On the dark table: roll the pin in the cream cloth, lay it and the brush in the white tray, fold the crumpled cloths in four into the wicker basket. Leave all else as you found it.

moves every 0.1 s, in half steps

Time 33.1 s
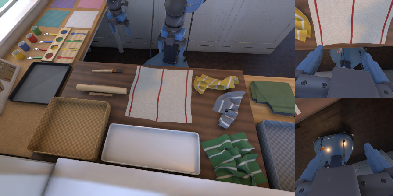C561 R450645445500600500407500536094e476605518 L521632385500600500407500536094e559597451

hold
B501500501
B505500503
L500500500 B509499505
B514499507
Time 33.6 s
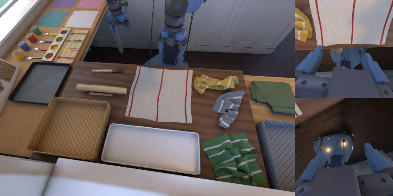C561 R450645443500600500407500536094e475605516 L521631384500600500407500536094e559597449

B518499510
B523498512
B526498514
B529498516
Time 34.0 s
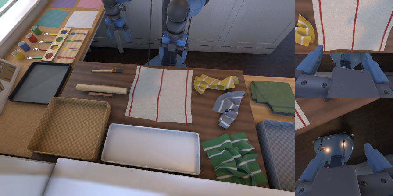C561 R449645431500600500405500532094e472605505 L522632374500600500405500532094e557597442

B531498517
B533498518
B534498519
B536498520
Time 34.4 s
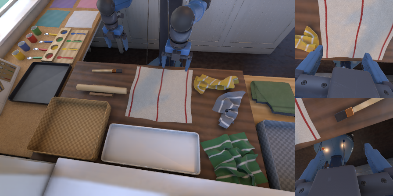C561 R448645413500600500404500527094e467605489 L524632361500600500404500527094e556597430

B536498520
B536498520
B535498519
B535498519
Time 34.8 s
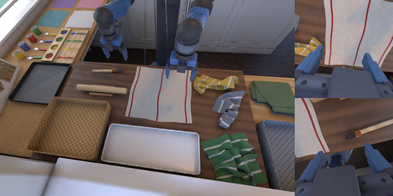C561 R449645393500600500402500521094e463605470 L528632345500600500402500521094e555597417

B533498518
B529498516
B526498515
B523498513
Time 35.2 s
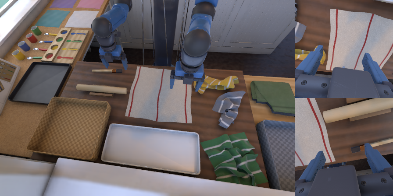C561 R450645377500600500401500516094e460605454 L531632333500600500401500516094e555597406

B520498511
B516499508
B511499506
B507500504
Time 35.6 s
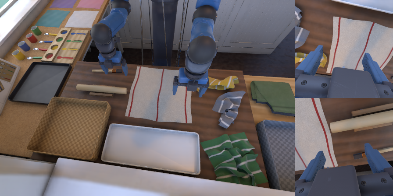C561 R451645368500600500401500513094e459605445 L533632326500600500401500513094e555597400

hold
hold
hold
hold
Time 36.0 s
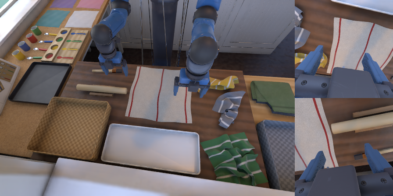C561 R451645367500600500401500513094e459605444 L534632326500600500401500513094e555597399

hold
hold
R496502498500492500500 L505504508500508500500
R490504499500484500500 L507506522500516500494
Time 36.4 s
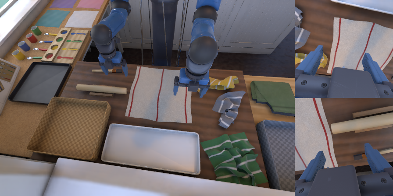C561 R451645367500600500401500510094e459605445 L534632326500600500401500515094e555597400

R484506499500476500500 L512508535500524500500
R480508497500470500496 L515510545500530500491
R478510495500466500500 L517512547500532500500
R480510495500466500494 L517512547500534500493
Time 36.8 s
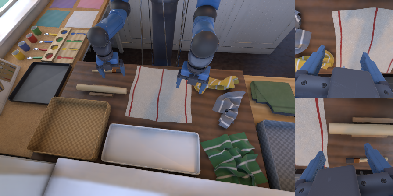C561 R447647366500600500401500489091e458605443 L537634335500600500407500536085e558601408

R478510495500466500500 L517514545500534500500
R478510495500466500500 L517514545500534500497
R478510495500466500500 L517514547500534500500
R478510495498466502497 L517512547500534500496
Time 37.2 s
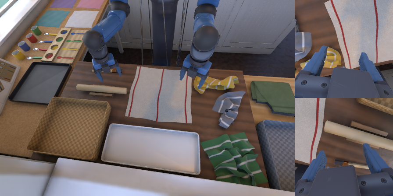C561 R442650365501600501407501463088e457605442 L541637345500600500419500559078e561604419

R480510497498466502500 L517512547502534500500
R480510497500468500500 L517512545502532500496
R478510495500468500500 L517514545500532500500
R478510495500466500497 L517514545500534500497
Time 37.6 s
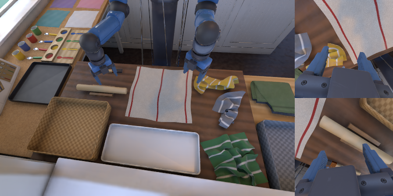C561 R437652364500600500419500441085e457605441 L545640356500600500437500577070e564605429

R478510495500466500500 L517512547500534498500
R478510495500466500500 L517512547500534498496
R478510495500466500500 L517514545500534500500
R480510495500466502497 L517514545500532500496
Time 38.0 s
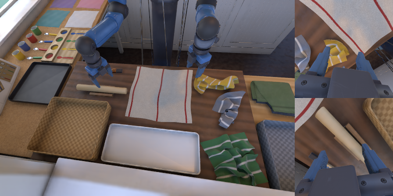C561 R432654363501600500438501422082e456605439 L549643366500600500459500591063e567605441

R480510495500466502500 L517512547500532500500
R478510495500466500500 L517512547500534500497
R478510497500466500500 L517514545500534500500
R478510497500466500497 L517514545500534500496
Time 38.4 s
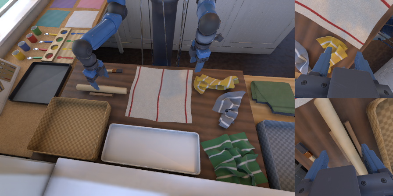C561 R427657362500600500460500408079e454604437 L552646376500600500484500599056e570604452

R478510495500468500500 L517512547500534500500
R480510495498468500500 L517512545500532500500
R484508497498474500500 L514510535500526500500
R488504497500482500500 L510508525502518500500
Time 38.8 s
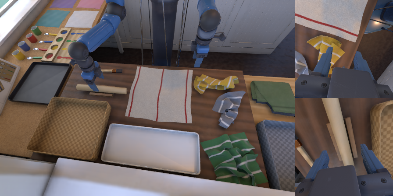C561 R423659362500600500483500402076e453604436 L556649385500600500508500600052e571601463

R494502498500490500500 L505504514500510500500
L500500504500502500497
R500500500 L500500500500500500497
L500500500500500500497
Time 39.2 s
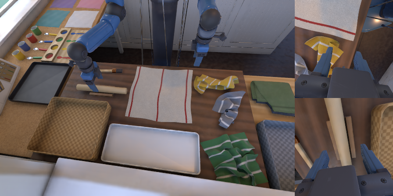C561 R422659361500600500487500401076e453604435 L556649387500600500512500599052e571601465

L500500500500500500497
hold
hold
R500508500500500500496
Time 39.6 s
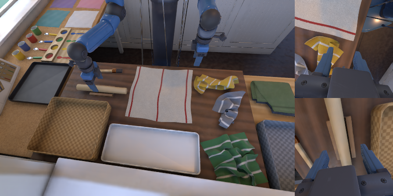C561 R422660361500600500487500401076e453604435 L556649387500600500512500599049e571601465

R500518502500500500488
R500528502
R500536504500500502482
R500540504
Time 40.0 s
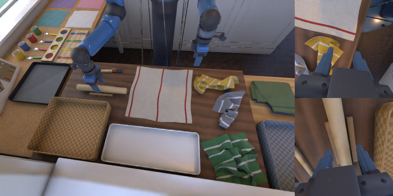C561 R422667362500600500487500401058e453604435 L556649387500600500512500599049e571601465

R500538504500500500496
R500530502
R500522502
hold
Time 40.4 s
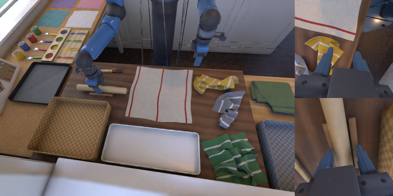C561 R422673362500600500487500401054e453604435 L556649387500600500512500599049e571601465

hold
R500500500
hold
hold
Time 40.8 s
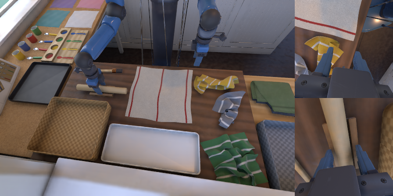C561 R422673362500600500487500401054e453604435 L556649387500600500512500599049e571601465

R500502500
R500506500
R502506500
R502506500500502500500
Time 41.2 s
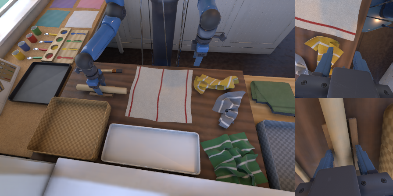C561 R422674362500600500487500401054e453604435 L556649387500600500512500599049e571601465

R500506500
R500506500
R500508500
R500508500
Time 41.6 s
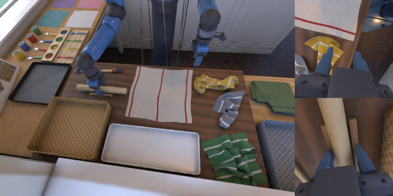C561 R422675362500600500486500401054e453604435 L556649387500600500512500599049e571601465

R500500500
hold
hold
hold
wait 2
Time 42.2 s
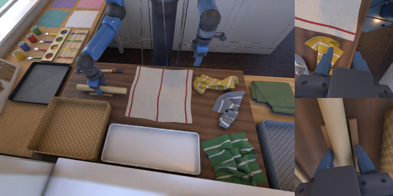C561 R422675362500600500486500401054e453604435 L556649387500600500512500599049e571601465

hold
hold
R498498500500500500491
R498498500500500500460
R500498500500500500460
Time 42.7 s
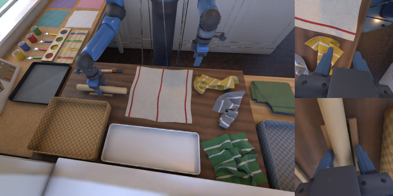C561 R422675362500600500486500401054e453604435 L556649387500600500512500599049e571601465

R500500500500500500460
R500500502500500500460
R500500500500500500463
hold
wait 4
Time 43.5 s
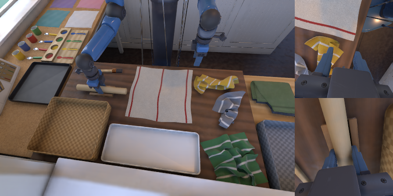C561 R422675362500600500486500401036e453604435 L556649387500600500512500599049e571601465

R500490500
R500480500
R500470500
R500460500
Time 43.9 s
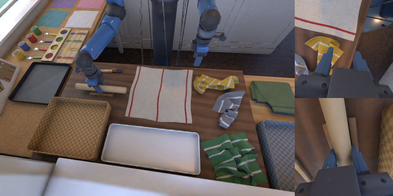C561 R422671362500600500486500401036e453604436 L556649387500600500512500599049e571601465

R500458500
R500460500
R500468500
R500476500
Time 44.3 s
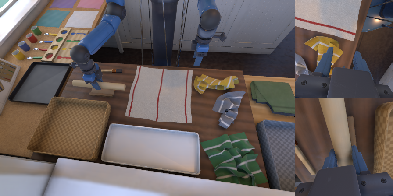C561 R422663362500600500486500401036e453604436 L556649387500600500512500599049e571601465

R500486500
hold
hold
R518498503
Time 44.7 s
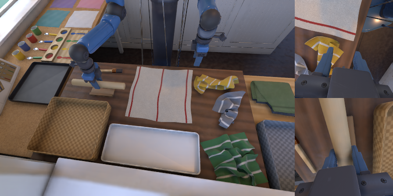C561 R422662362500600500486500401036e453604436 L556649387500600500512500599049e571601465

R536498506
R557496510
R571494511
R579496513
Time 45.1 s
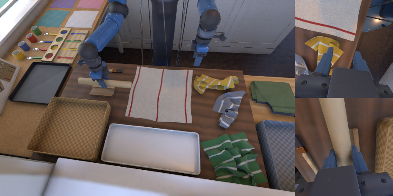C561 R434661364500600500486500401036e456605441 L556649387500600500512500599049e571601465

R579496511
R577496511
R577496511
R579500511
